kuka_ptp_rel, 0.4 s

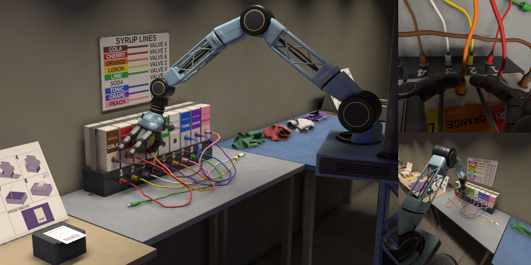R joints 7 47 11 84 2 36 -75, 892 46 146, 23 15 -96, 26 94 21, 13, tips 0 -19 158, 30 124 157, 0 18 160, -30 123 158. Torso joints 583. Base. Camera -78 2043 781, 34 -91 -24, -94 -35 0

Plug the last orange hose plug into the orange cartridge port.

PTP_REL {A1 -0.14, A2 -3.37, A3 0.24, A4 2.84, A5 0.11, A6 0.40, A7 0.70}
GRIP(17.9)
SET_thumb({thumb_x 0.0, thumb_y 0.7, thumb_z 0.3})
